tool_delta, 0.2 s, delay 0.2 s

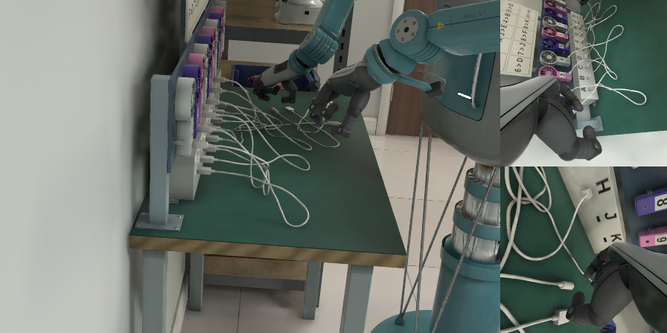R 103 574 1810, 9 88 48, -98 0 18, 16, tips 17 25 106, 18 68 108, 6 44 74. L 146 404 1123, -43 87 -24, 48 -1 -88, 18, tips 17 -24 106, 17 -70 108, 7 -44 75. Base. Camera 605, 2 39 92, 100 -6 0

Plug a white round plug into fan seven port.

R516500528500500500501t500500500i500500500m500500500 L500500500500500500499t500500500i500500500m500500500 B500500500
